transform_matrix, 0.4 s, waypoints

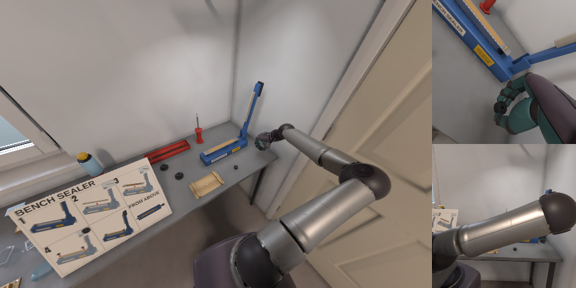R 567 -338 831, 7 -16 -98, 92 38 0, 18, tips 15 30 124, 24 64 125, 6 63 125, -9 40 59, -21 39 53. Base. Camera 22 126 1460, 71 -22 -67, -29 -96 0
matrix: -0.376 0.924 0.070 0.567 0.909 0.383 -0.163 -0.338 -0.178 0.002 -0.984 0.831; gripper: 0.018; thumb: 0.015 0.030 0.124; index: 0.024 0.064 0.125; middle: 0.006 0.063 0.125; ring: -0.009 0.040 0.059; little: -0.021 0.039 0.053
base: 0.000 0.000 0.000

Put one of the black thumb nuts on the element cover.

matrix: -0.377 0.924 0.067 0.611 0.909 0.383 -0.161 -0.276 -0.175 0.000 -0.985 0.860; gripper: 0.004; thumb: 0.016 0.041 0.121; index: 0.023 0.057 0.124; middle: 0.006 0.058 0.123; ring: -0.010 0.041 0.057; little: -0.021 0.040 0.052
